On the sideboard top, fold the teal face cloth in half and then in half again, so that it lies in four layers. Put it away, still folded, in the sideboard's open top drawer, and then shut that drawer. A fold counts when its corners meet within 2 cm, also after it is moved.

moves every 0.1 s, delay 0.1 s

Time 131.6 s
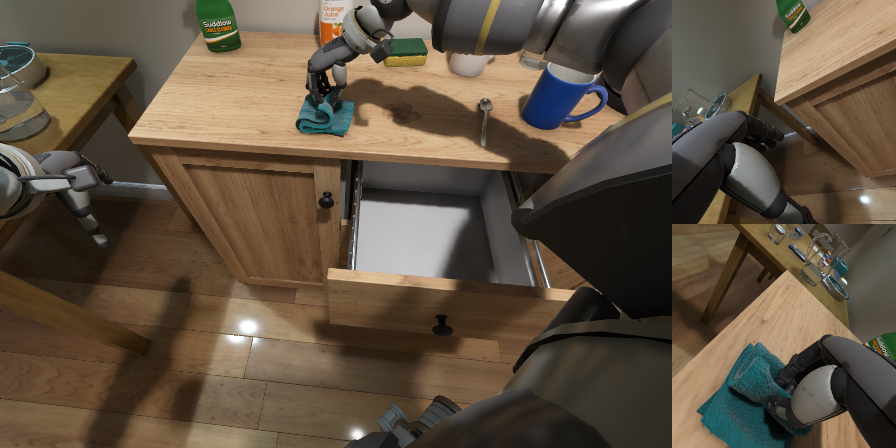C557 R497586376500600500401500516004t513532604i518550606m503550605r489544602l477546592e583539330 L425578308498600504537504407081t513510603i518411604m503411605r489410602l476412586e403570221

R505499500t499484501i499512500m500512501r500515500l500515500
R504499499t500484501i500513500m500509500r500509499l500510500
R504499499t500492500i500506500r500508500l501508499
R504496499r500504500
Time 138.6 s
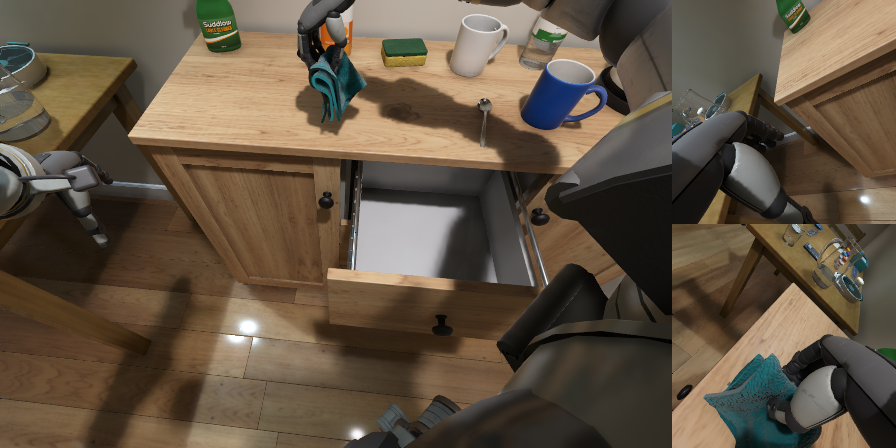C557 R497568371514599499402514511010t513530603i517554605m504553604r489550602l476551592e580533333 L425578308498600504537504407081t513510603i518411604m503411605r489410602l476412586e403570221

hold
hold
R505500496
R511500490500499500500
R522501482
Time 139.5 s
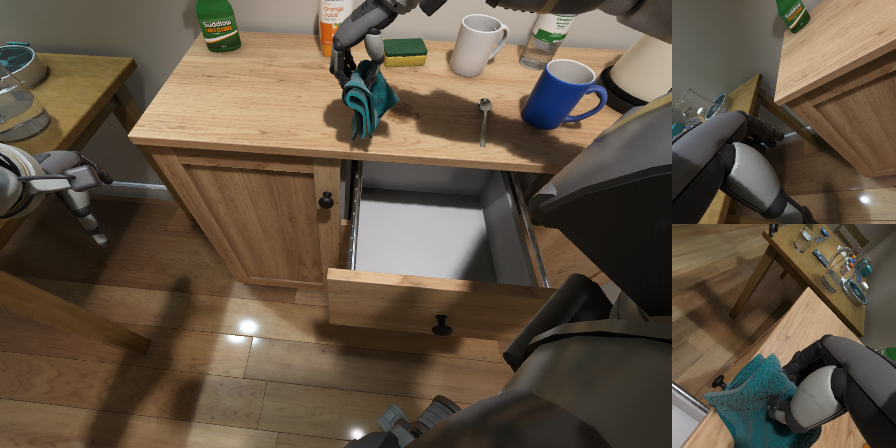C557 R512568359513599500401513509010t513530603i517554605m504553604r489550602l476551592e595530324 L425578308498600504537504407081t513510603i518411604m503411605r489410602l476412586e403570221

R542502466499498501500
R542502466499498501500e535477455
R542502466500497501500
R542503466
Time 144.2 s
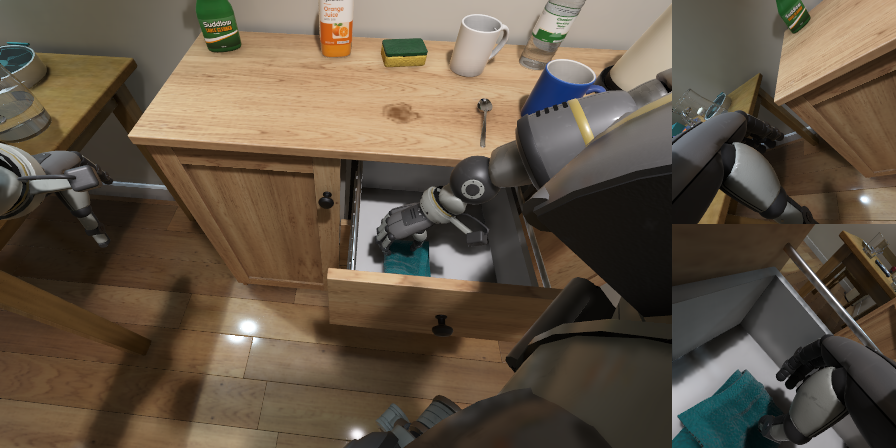C557 R534631324506600501400506493036t513514604i518564605m503563605r489563603l477566591e607530313 L425578308498600504537504407081t513510603i518411604m503411605r489410602l476412586e403570221

R517479501
R510487501
R504494500
hold
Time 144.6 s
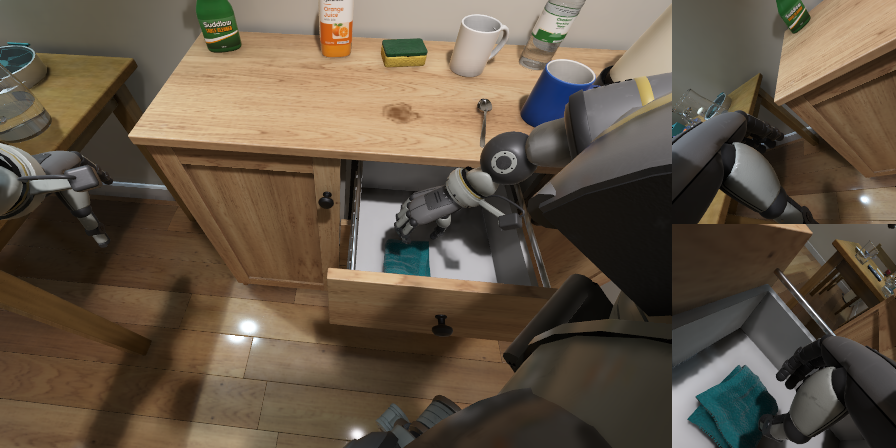C557 R541621325506600501400506493036t513515604i518564605m503563605r489563603l477566591e614525304 L425578309498600504537504407081t513510603i518411604m503411605r489410602l476412586e403570221

hold
hold
R500501501 L500499500
L500496500
R500501500e499499503 L500492500e507498499
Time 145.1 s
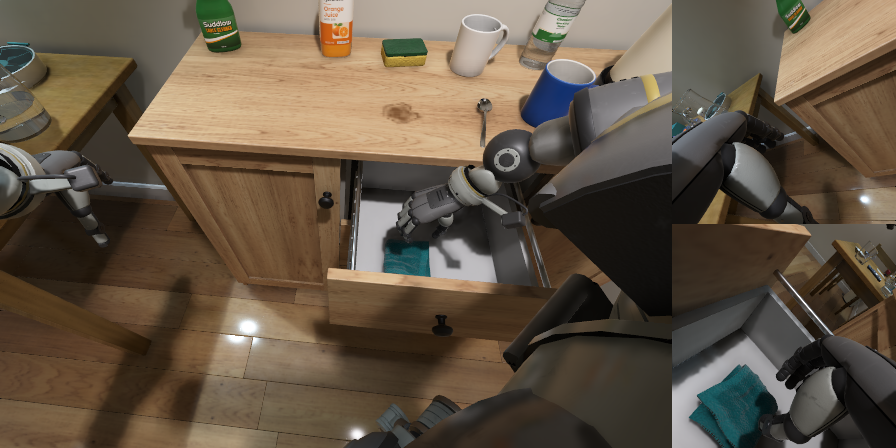C557 R541621325506600501400506493036t513515604i518564605m503563605r489563603l477566591e614525303 L425578308498600504537504407081t513510603i518411604m503411605r489410602l476412586e403570221

Re498497504 L500489500501500500500e511495497
R501501499e497495506 L501487499e511491496
Re495494507 L500487499e510488496
Re494493507 L500485501500500501500e511485496
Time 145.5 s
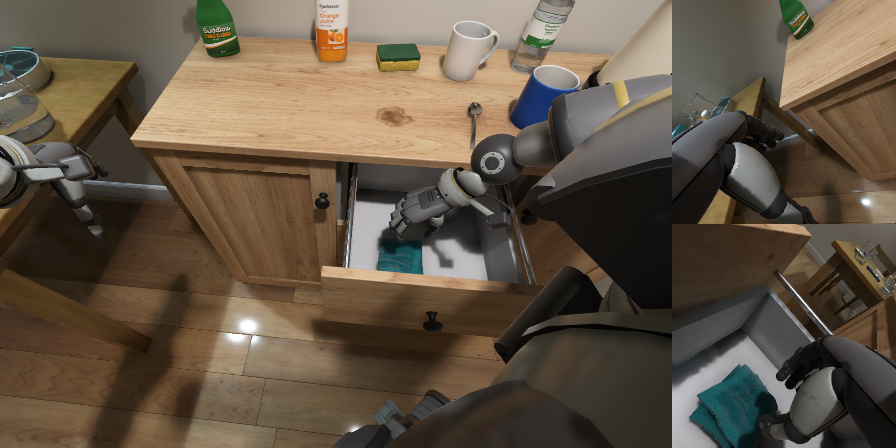C557 R538626328506600501400506493036t513515604i518564605m503563605r489563603l477566591e611528308 L423577312498600505537505407081t513510603i518411604m503411605r489410602l476412586e403572223

Re493492507 L500482500e512481495
Re492491508 L501480499e513479493
Re490490508 L500480500e514477493
Re488489507 L500480500e514476493
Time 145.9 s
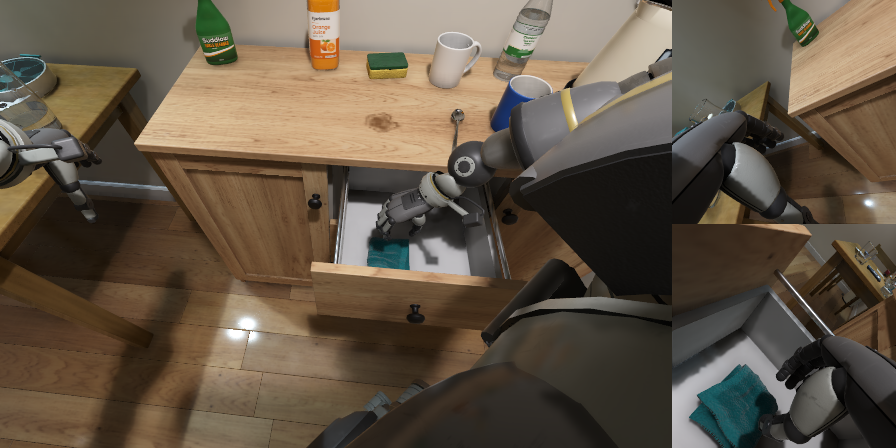C557 R533635335506600501400506493036t513515604i518564605m503564605r489563603l477566591e603534317 L418578318497600505537506407081t513510603i518411604m503411605r489410602l476412586e403573228

Re488490506 L500479500e514476493
Re489491503 L500479500e514476494
Re490493501 L500480500e514476494
Re491495498 L500480500e514476494
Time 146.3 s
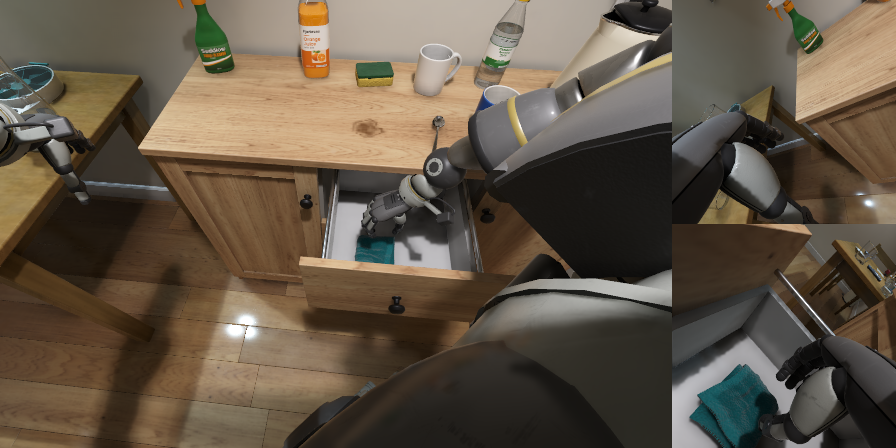C557 R527645342506600501400506493036t513515604i518564605m503564605r489563603l477566591e592539327 L411578326497600505537506407081t513510603i518411604m503411605r489410602l476412586e403572233

Re492496496 L500481500e514476495
Re493497494 L500483500e514477495
R500500500e493498493 L500485500e514477495
R500499500e494498493 L500486500500500499500e513480496
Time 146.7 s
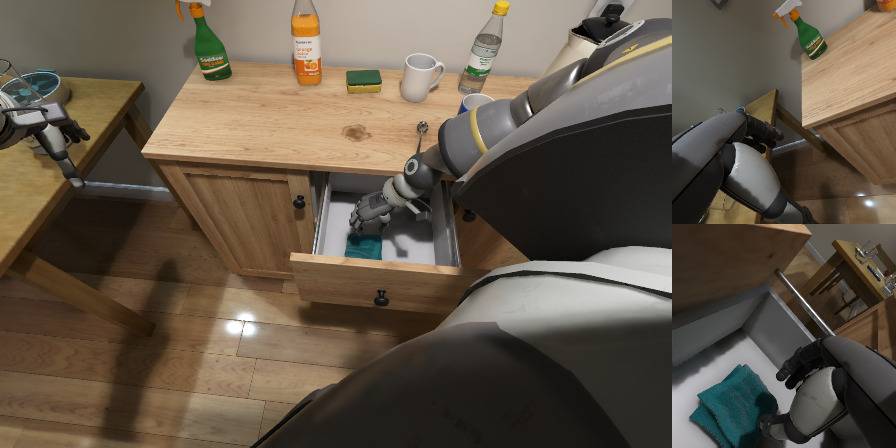C557 R521655349506600501400506493036t513515604i518564605m503563605r489563603l477566591e582547333 L405580333497600505537505407081t513510603i518411604m503411605r489410602l476412586e403572238

Re495499493 L500488500e511484498
Re496500494 L499490501e509488499
Re497499496 L499492501e508490500
R500498501 L500494500499500500500e506494500
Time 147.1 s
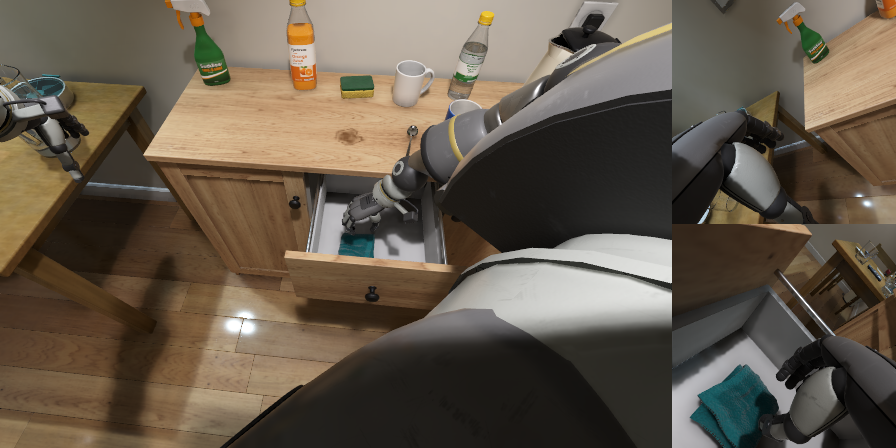C557 R517661354506600500400506493036t513515604i518564605m503564605r489563603l477566591e576553334 L401582338498600505537505407081t513510603i518411604m503411605r489410602l476412586e404571241

Le505498501
hold
L499500501
hold
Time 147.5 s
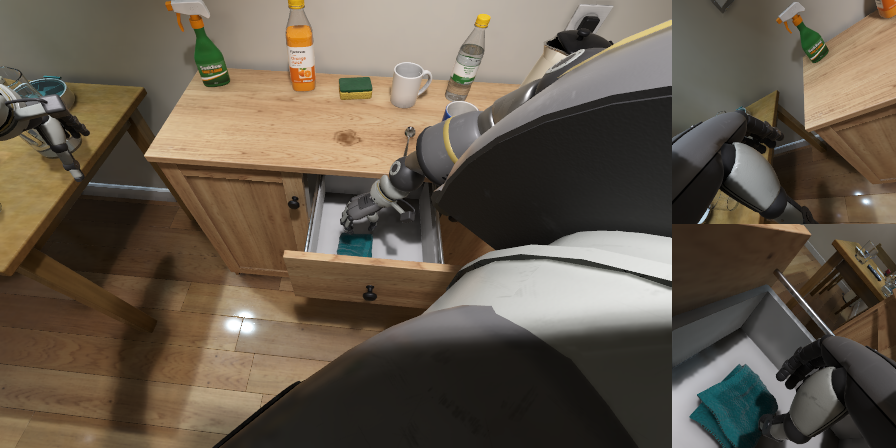C557 R516662355506600500400506493036t513515604i518564605m503563605r489563603l477566591e575554334 L401583338499600504537504407081t513510603i518411604m503411605r489410602l476412586e406571243

R500499500
hold
R500501500t500498500i500502500m500502500r500503500l500502500
R502506499500500501500t500497500i500503500m500503500r500504500l500503500
R504514497500500503500
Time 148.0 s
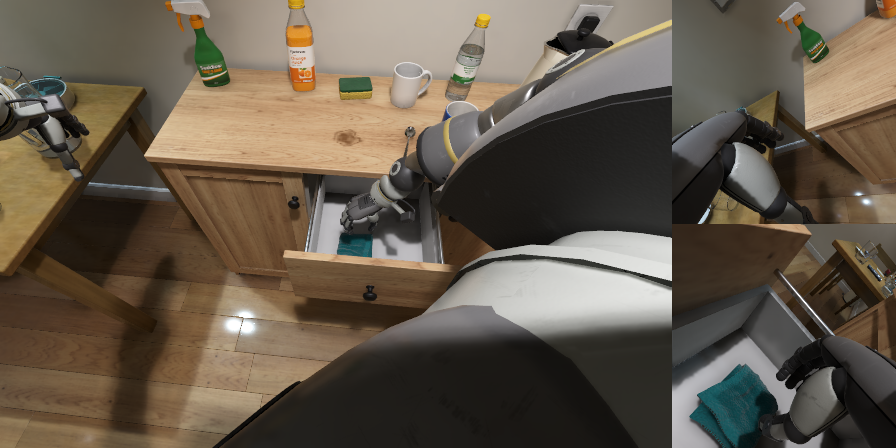C557 R516663355506600501400506493037t512514604i518565605m503564605r489565603l477567591e575554334 L400582339498600504537504407081t513510603i518411604m503411605r489410602l476412586e406571243

R506526495500501505500e506531482
R508535493500501507500e505542474
R511538493500502507500e501545471
R509536494500502506500e496541472
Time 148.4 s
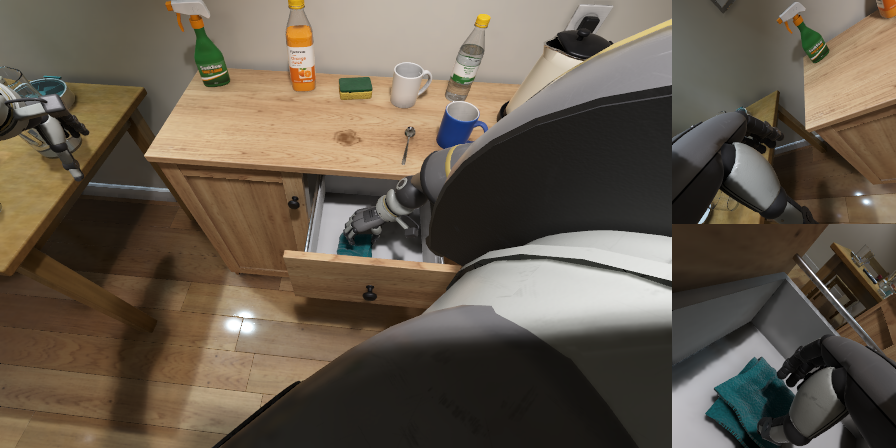C557 R519675353498600500400498494041t512512604i518566605m503566605r489567603l477568591e576567327 L400583339498600504537504407081t513510603i518411604m503411605r489410602l476412586e405571243

R505530496e490534478
R502524499e487525485
R500516501e488517491
R499511499500500501500
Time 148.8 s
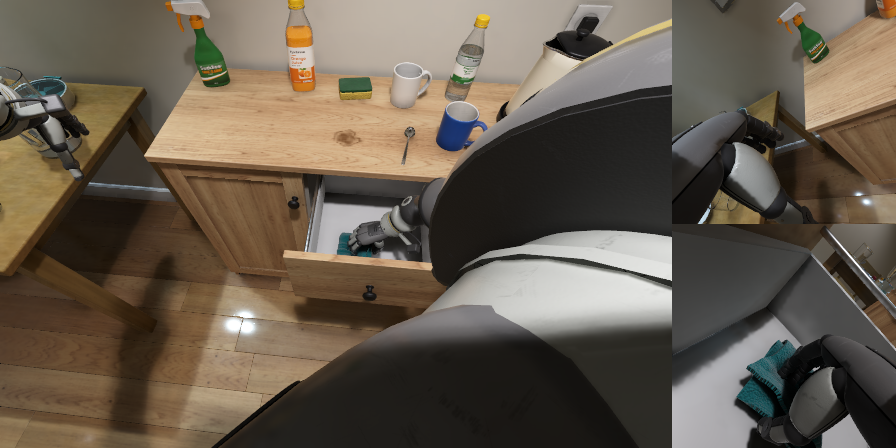C557 R521687351494600500400494495041t512512604i518567605m503566605r489567603l477568591e572581318 L400583339498600504537504407081t513510603i518411604m503411605r489410602l476412586e406571243

R496505500500500502500
R493503501500500503500m500501500
R490503501500500504500 L500500500
R489503501500500504500r501501499e492511493
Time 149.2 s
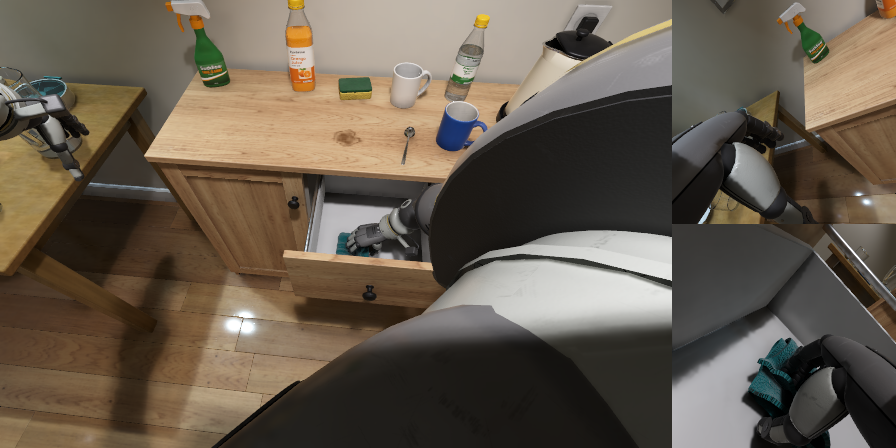C557 R519689352490600500401490495041t512512604i518566605m504565605r489567602l477568591e569585316 L400583339498600504537504407081t513510603i518411604m503411605r489410602l476412586e405571243

R489503500500500504500i500502500m500503501
R492503500500500503500
R494502500
Ri500502501
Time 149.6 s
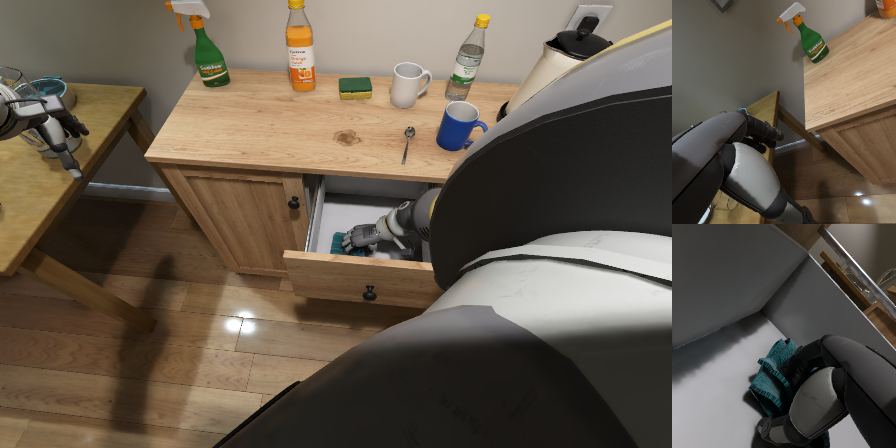C557 R515689352484599500401484495041t512512604i518566605m504566605r490567601l477568591e567589313 L400582339498600504537504407081t513510603i518411604m503411605r489410602l476412586e405571243

Rt500501500r500501501l500499500
Rt500504500i500497500m500497501r499497501l500495500
Rt500505500i500495500m500496501r499495501l500494500
Rt500505500i500495500m500496500l500494500
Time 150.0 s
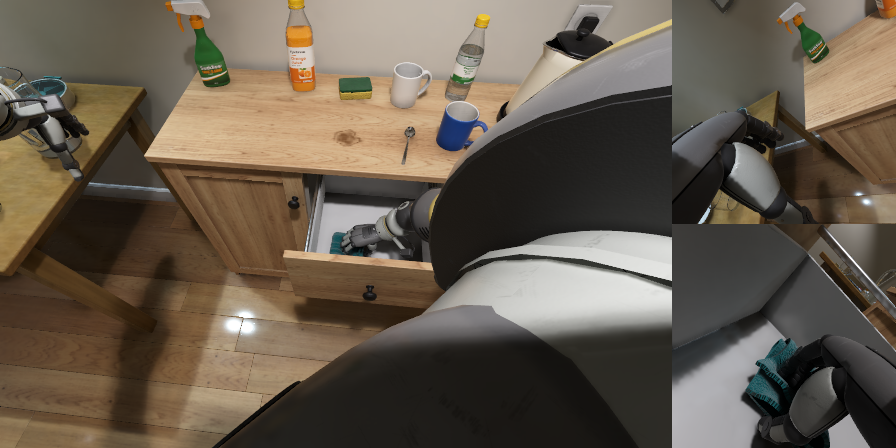C557 R515689352484599500401484495039t512514604i518565605m504565605r490566602l477566591e566589313 L400582339498600504537504407081t513510603i518411604m503411605r489410602l476412586e405571243

Rt500504500i500495500m500495500r500495500l500494500
Rt500504500i500494500m500495500r500494500l500495500
Rt500504500r500494500l500495500
Rt500504500i500494500m500495500r500494500l500495500
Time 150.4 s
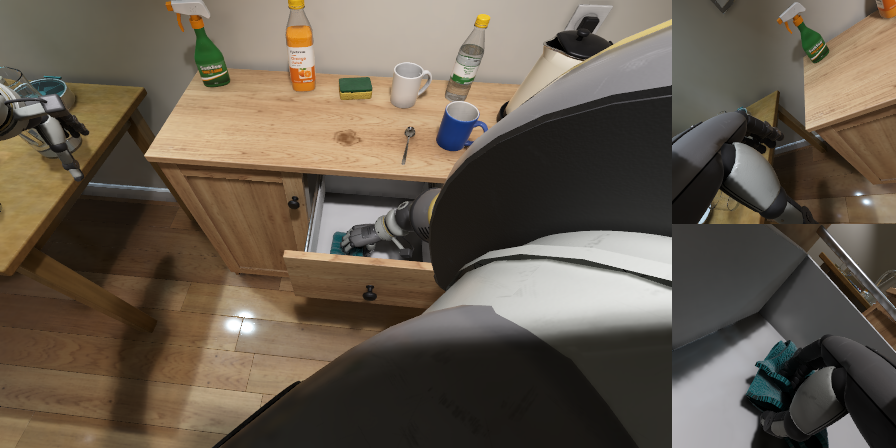C557 R514689352484599500401484495030t513518604i518562606m503561605r489561603l477559591e566589313 L400582339498600504537504407081t513510603i518411604m503411605r489410602l476412586e406571243

Rt500504500i500493500m500495500r500494499l500495500
Rt500504500m500495500r500493499l500495500
Rt500504500i500492499m500495500r500494499l500496500
Rt500504500i500491499m500495500r500495500l500496500
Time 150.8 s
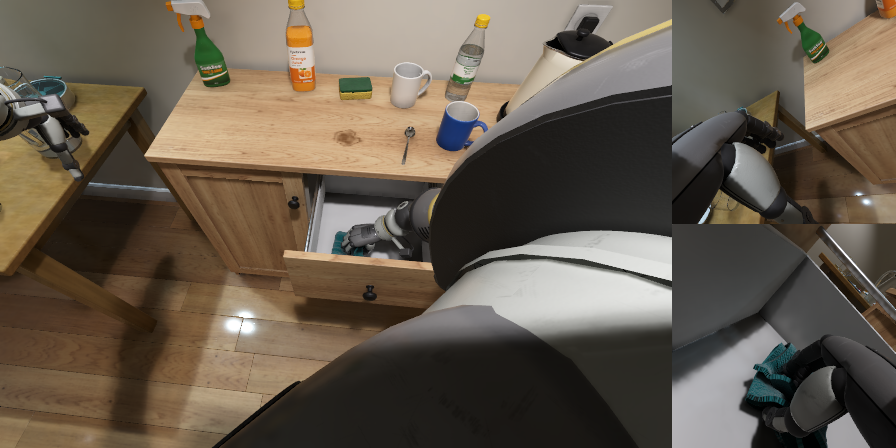C557 R514689352484599500401484495022t513523605i518558606m503557605r489554602l477553591e566589313 L400582339498600504537504407081t513510603i518411604m503411605r489410602l476412586e406571243

Rt500504500m500495500r500495500l500496500
Rt500505500i500498499m500495500r500495500l500496500
Rt500505500m500495500r500494500l500495500
Rt500506500m500495500r501494500l500495500
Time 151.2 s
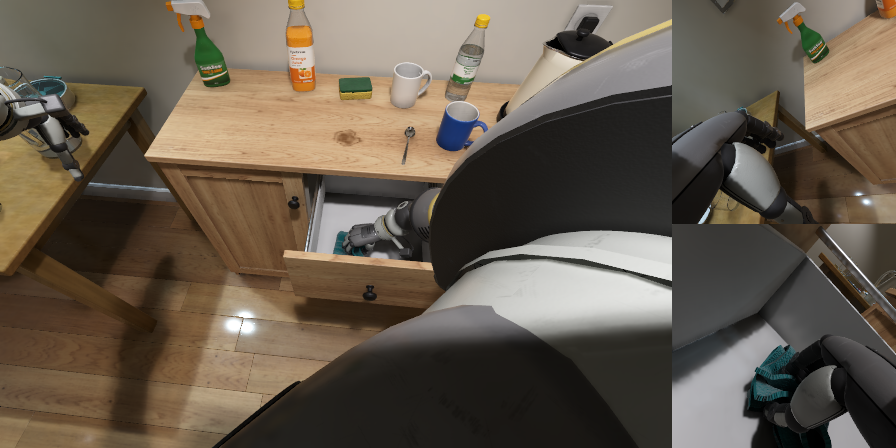C557 R514689352484599500401484495014t513526605i518554606m503552605r489550603l477548592e566589313 L400582339498600504537504407081t513510603i518411604m503411605r489410602l476412586e406571243

Rt500506500m500499500r501493499l500495500
Rt500507499i500501500r500493499l500495500
Rt500508499r500493499
Rt500509499r500493499
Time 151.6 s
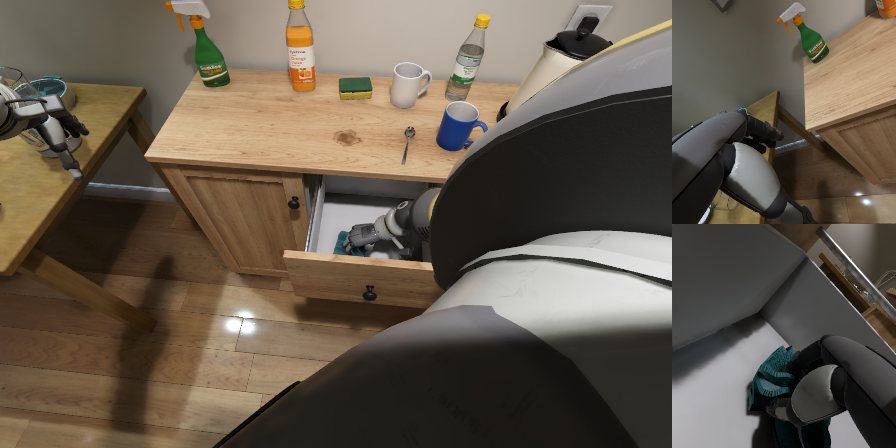C557 R514689352484599500401484495011t513530605i518555605m503552605r489545603l476542592e566589314 L400582339498600504537504407081t513510603i518411604m503411605r489410602l476412586e406571243

Rt500506498i500499500r501503499l500503500
Rt500512496i500495499m500496499l500508500
Rt501517493i500492498m500494498r501502499
R500500500499500499500t501518493i500491498m500493498
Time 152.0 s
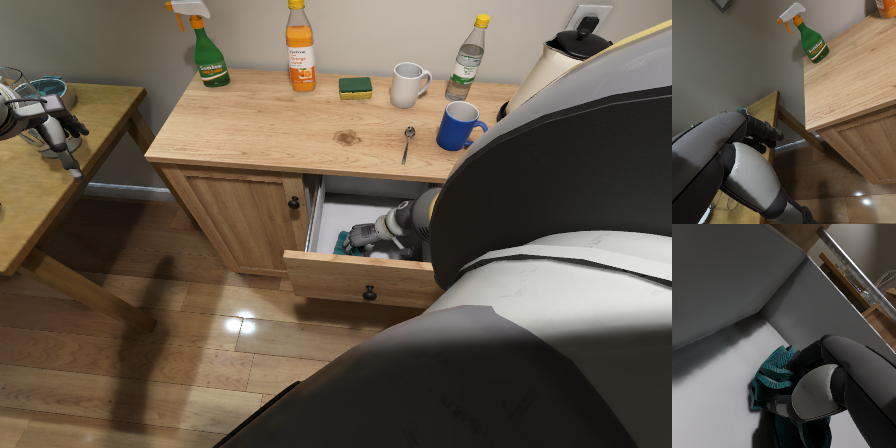C557 R515689352484599500401484495008t513533605i517555605m503553606r490546602l476545592e567589314 L400582339498600504537504407081t513510603i518411604m503411605r489410602l476412586e405571243

R499494501r500499499
R498490501e511494500
R497487501e512494500
R497489500
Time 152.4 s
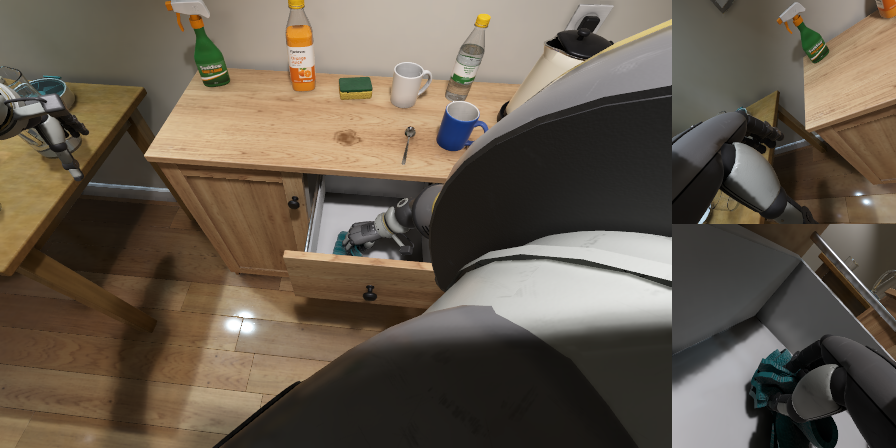C557 R514686351485599499401485495006t513534605i518554605m503552606r490546602l476548592e569587314 L401582338498600504537504407081t513510603i518411604m503411605r489410602l476412586e405571243

hold
hold
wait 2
R500499500
R498496501
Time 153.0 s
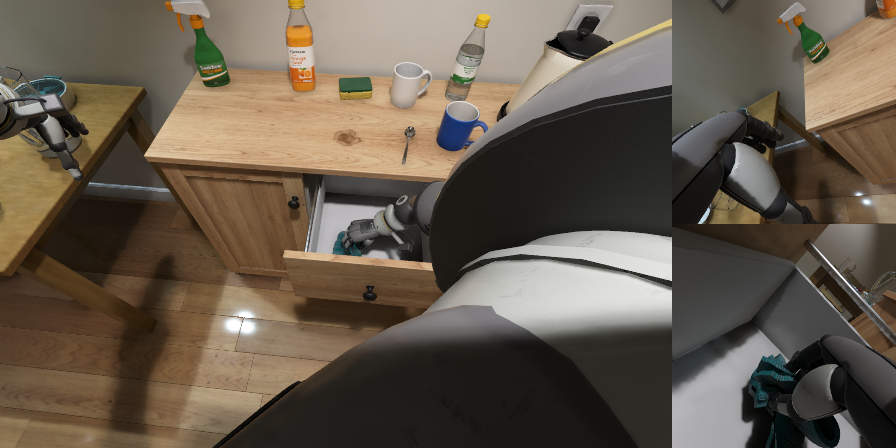C557 R513684352485599499401485495006t513534605i518554605m503552606r490546601l476548592e572586314 L400582339498600504537504407081t513510603i518411604m503411605r489410602l476412586e405571243

R497492501
R495486500
R493482500
R492480500
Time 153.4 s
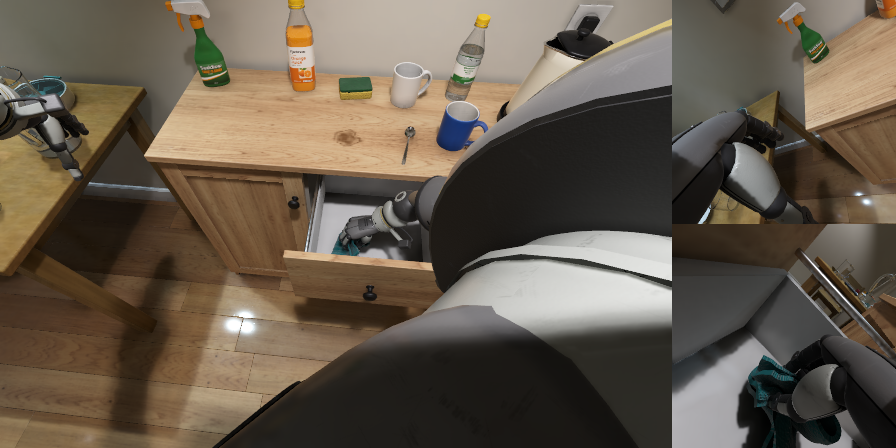C557 R512679352485599499401485495006t513534605i518554605m503552606r490546601l476548592e574583315 L400582338498600504537504407081t513510603i518411604m503411605r489410602l476412586e405571243

R492481501
R494486501
R497491500
R500500500
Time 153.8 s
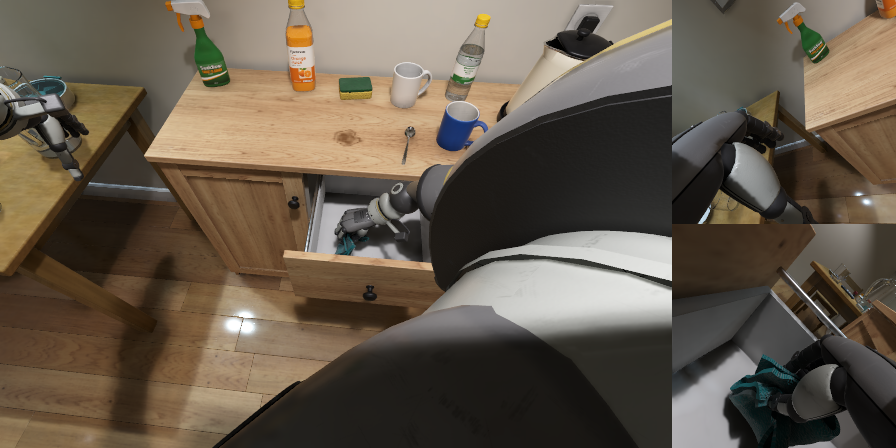C557 R509672352485599499401485495006t513534605i518554605m503552606r490546601l476548592e577578318 L400582339498600504537504407081t513510603i518411604m503411605r489410602l476412586e405571243

R505510500
R510519499500500499500
R514522498500500497500
R516521498500500495500
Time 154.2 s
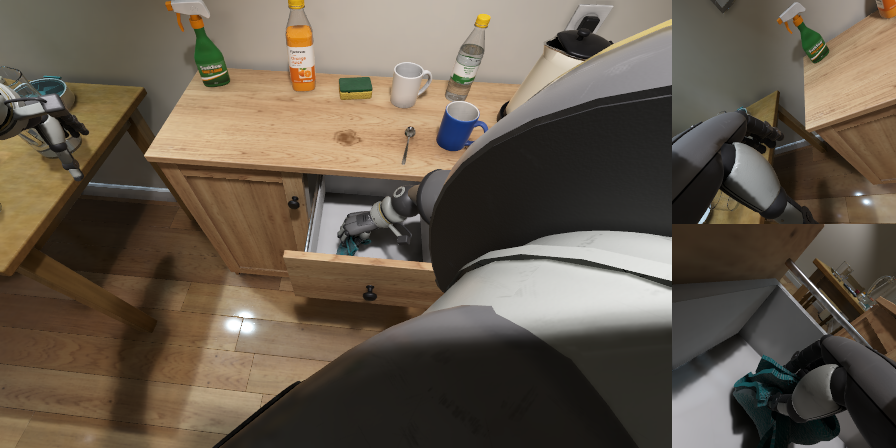C557 R512677352486599499401486495006t513534605i518554605m503552606r490546601l476548592e576580316 L400582338498600504537504407081t513510603i518411604m503411605r489410602l476412586e405571243

R515519498501500494500
R513516499501500495500
R510512499500500496500
R505506500
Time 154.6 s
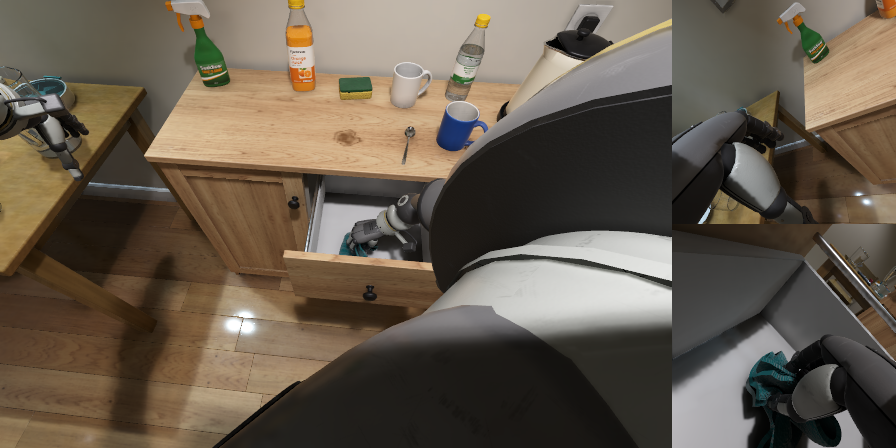C557 R518685351493600500400493495006t513534605i518554605m503552606r490546601l476548592e574584315 L401582339498600504537504407081t513510603i518411604m503411605r489410602l476412586e405571243

hold
hold
R503500500500500499500t501515494m501494498
R505499500500500498500t500507497i500497499m501499499r500505501l500504501e503494505
R505499499500500497500t499491500i500506500m501507500r500510501l500510501
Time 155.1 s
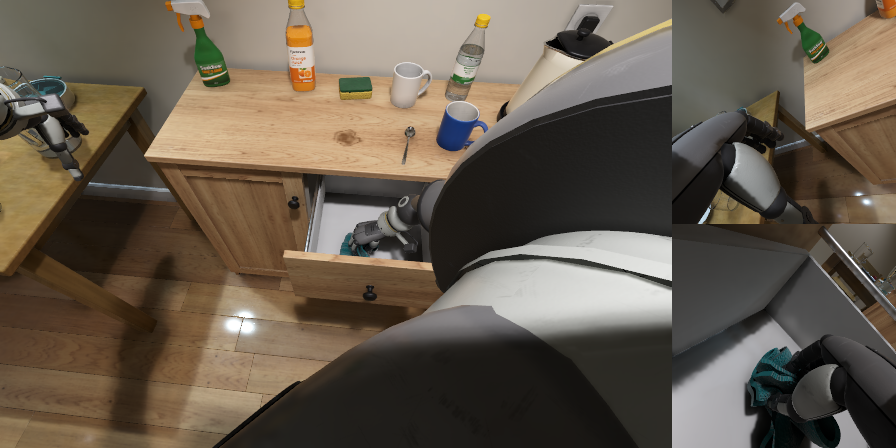C557 R519686351495600500400495495006t513534605i518554605m503552606r490546601l476548592e573584315 L400582339498600504537504407081t513510603i518411604m503411605r489410602l476412586e405571243

R505499499t499481500i500511501m500513500r500519501l501513501
R505499499500500498500t499479499i500512500m500513499r500515500l500511500
R505498500500500498500t500484499r500510500l501509499
R502492500500500498500t500494500i500503500m500503500l500507499
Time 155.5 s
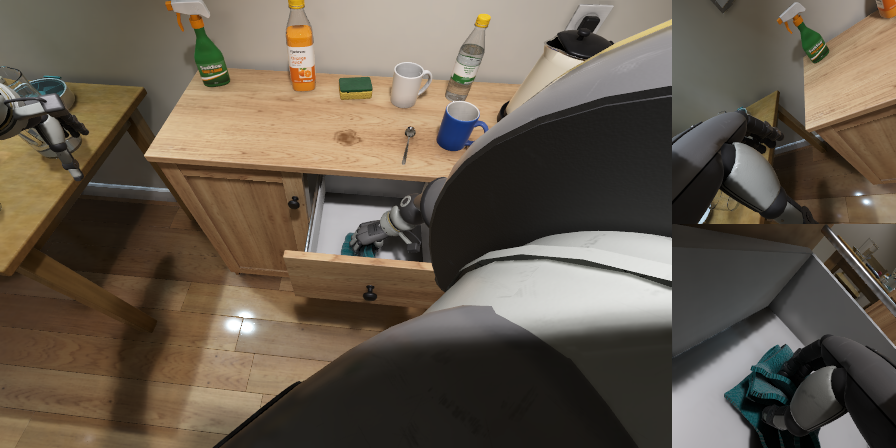C557 R522685351498600500400498495031t513519605i518563606m503563606r490562603l477561593e575582316 L401582338498600504537504407081t513510603i518411604m503411605r489410602l476412586e405571243

R499485499500500498500
R497477501501500497500i500499500
R494471501500500496500t500501500
R489468501500500496500
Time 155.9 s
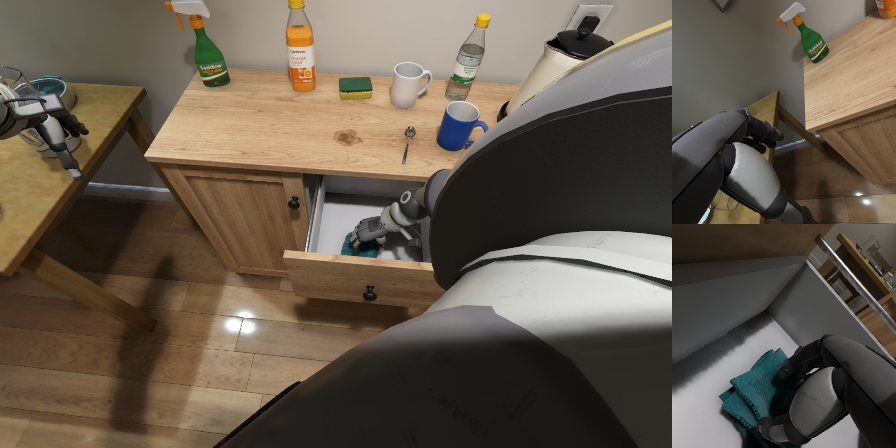C557 R522679351502600501400502495040t513513605i518566606m503566605r489565602l477567592e579575319 L401582338498600504537504407081t513510603i518411604m503411605r489410602l476412586e405571243

R484469501500500496500
R485476501
R490484501499500499500e497486510
R496493500499500499500e497492506
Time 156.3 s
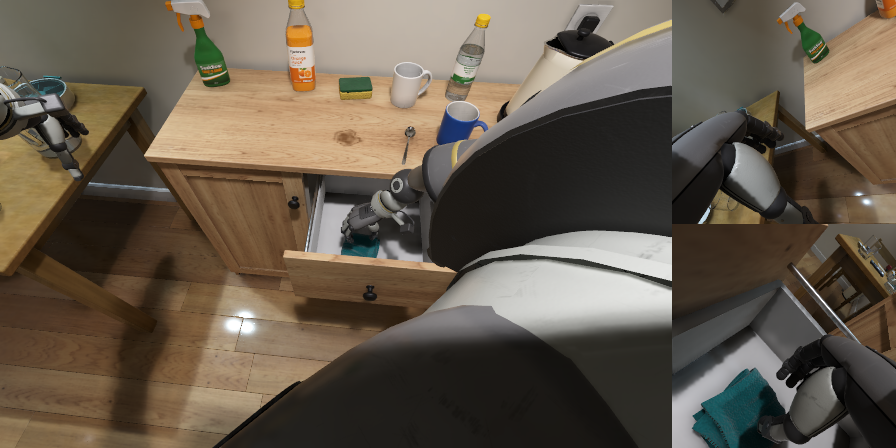C557 R516667352507600501400507495039t513513605i518565605m503566605r489565602l477568592e581564326 L401582338498600504537504407081t513510603i518411604m503411605r489410602l476412586e406571243

hold
hold
hold
R502504498500499501500t500502500i500498500m500498500r500498500l500499500
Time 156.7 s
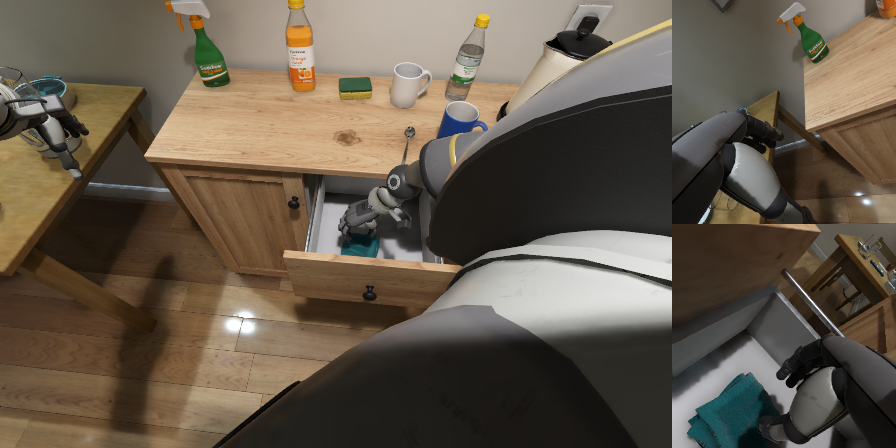C557 R515665352508600500400508495039t513513605i518565605m503566605r489565602l477568592e580562328 L400582339498600504537504407081t513510603i518411604m503411605r489410602l476412586e405571243

R504510497500498502500t500501500i499500500m500499500r500496500l500496500
R509520494500496503500t500506500i500497500m500498500
R512528492500495504500t500501500i500499500m500498500r500498500l500499500
R513531491500495505500t500501500m500499500l500499500
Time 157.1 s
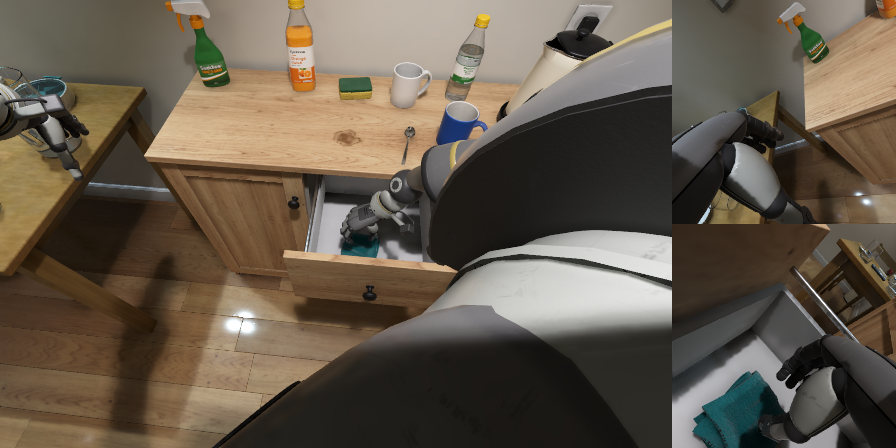C557 R517669350505600500400505492036t513515605i517564605m503564605r490562603l477565592e580566325 L400582339498600504537504407081t513510603i518411604m503411605r489410602l476412586e406571243

R511530493500495504500t500507499i500496500m500497500
R507526496500497502500t500501500i500499500m500498500
R503521498t500503500i500498500
R501515499t500498500
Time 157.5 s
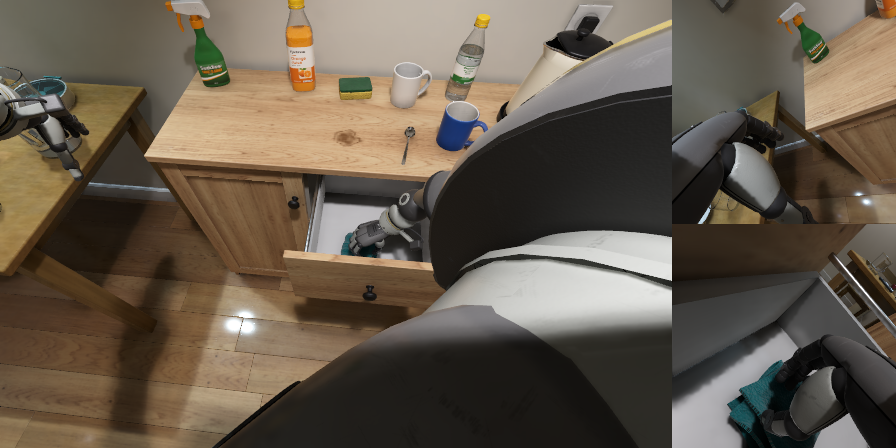C557 R521682347500600500401500486028t513520604i518561605m503562605r490562603l477564592e577578318 L400582339498600504537504407081t513510603i518411604m503411605r489410602l476412586e405571243

R500510500
R500505501
hold
hold
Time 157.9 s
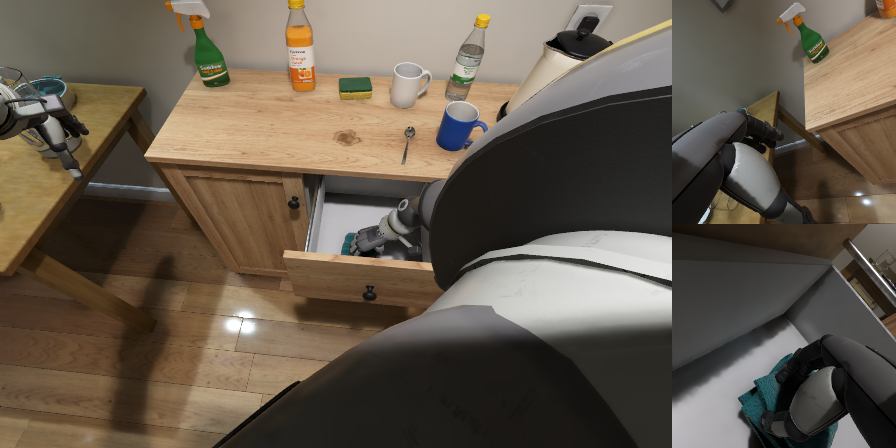C557 R522687347500600500401500486030t513518604i518561605m503561605r490562603l477564592e574582316 L400582339498600504537504407081t513510603i518411604m503411605r489410602l476412586e405571243

Rt500501500i500499500m500498500r500497500l500499500
Rt500504500i500495500m500495500r500494500l500495500
Rm500495500
Rt500504500i500495500m500495500r500494500l500495500
Rt500504500i500495500m500494500r500494500l500495500
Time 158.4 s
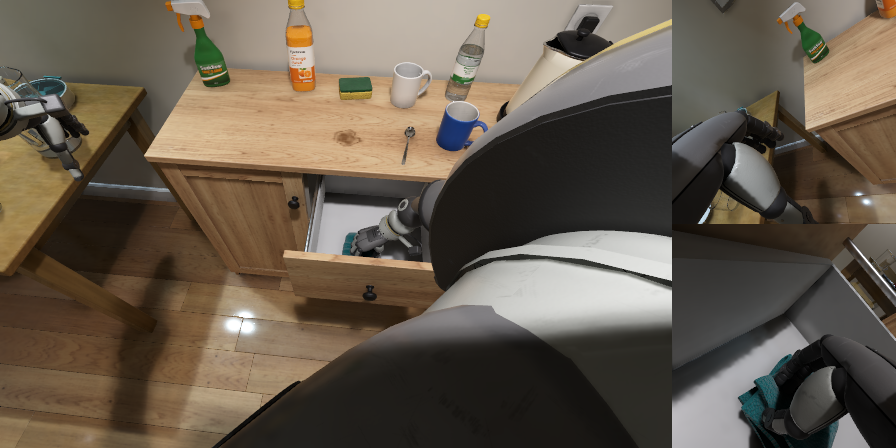C557 R522687347500600500401500486023t513521604i518557605m503557605r490556603l477559592e574582316 L400582339498600504537504407081t513510603i518411604m503411605r489410602l476412586e405571243

Ri500495500m500494500r500494500l500495500
Rt500504500i500495500m500494500r500494500l500494500
Rt500504500i500495500m500494500r500494499l500494500
Rt500504500i500494500m500494500r500494499l501494500
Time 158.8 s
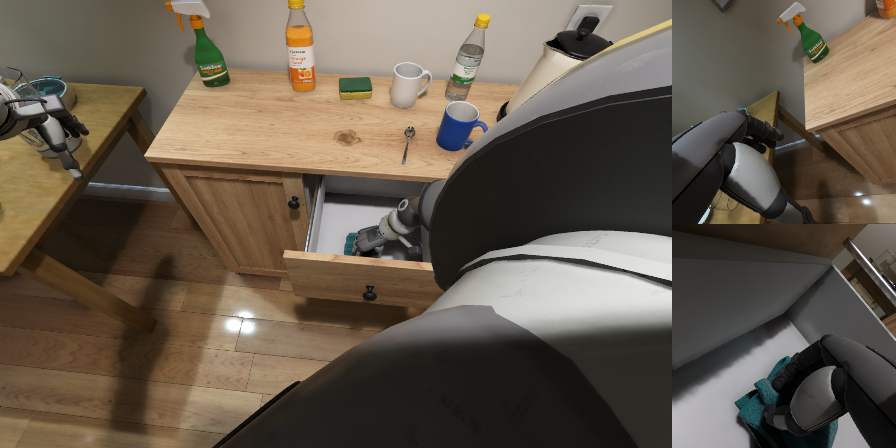C557 R522687347500600500401500486013t513525604i518551605m503551606r489549603l476553592e574582316 L400582339498600504537504407081t513510603i518411604m503411605r489410602l476412586e405571243

Rt500504500i500494500m500494499r500494500l501494500
Rt500504500i500494500m500493499r500495500l500494500
Rt500505500i500494499m500494499r500495500l500494500
Rt500506500i500493499m500494500r500495500l500494500
